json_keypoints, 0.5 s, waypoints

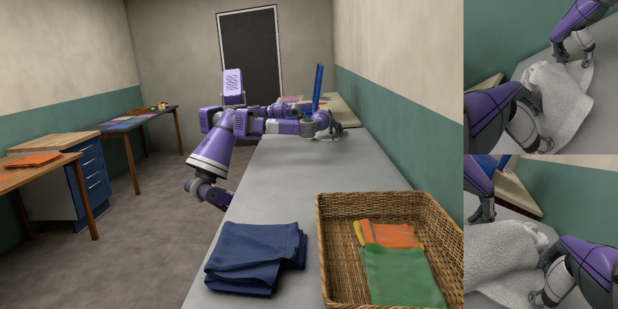R 687 -330 22, 18 2 -98, 98 9 18, 42, tips 15 16 124, 21 73 125, 4 74 125, -13 74 122. L 657 -164 22, 0 -1 -100, -90 44 -1, 50, tips 15 -15 124, 21 -79 125, 4 -79 126, -13 -79 121. Base. Camera -1120 -1620 608, 57 77 -28, 78 -61 -12
{"right": {"points": [665.5, -333.3, 139.9, 656.4, -333.3, 16.2, 717.4, -327.6, 27.5], "thumb": [14.8, 16.2, 123.9], "index": [20.9, 73.3, 125.3], "middle": [3.9, 73.7, 125.2], "ring": [-12.8, 74.0, 121.7]}, "left": {"points": [657.0, -162.0, 142.2, 626.3, -148.4, 21.9, 688.7, -179.0, 22.6], "thumb": [15.2, -14.5, 124.4], "index": [21.1, -79.2, 125.3], "middle": [3.7, -78.8, 125.8], "ring": [-12.6, -79.4, 121.5]}, "base": [0.0, 0.0, 0.000]}

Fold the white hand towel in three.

{"right": {"points": [671.2, -334.4, 137.6, 643.0, -337.0, 13.9, 724.7, -328.4, 22.6], "thumb": [14.8, 2.5, 124.0], "index": [21.0, 78.3, 125.3], "middle": [3.9, 78.7, 125.2], "ring": [-12.7, 79.0, 121.7]}, "left": {"points": [658.1, -162.5, 138.1, 626.4, -148.3, 18.2, 688.3, -178.5, 18.0], "thumb": [15.5, -14.8, 124.4], "index": [20.6, -77.5, 125.2], "middle": [3.7, -78.9, 125.8], "ring": [-12.6, -79.6, 121.5]}, "base": [-0.1, 0.0, 0.000]}
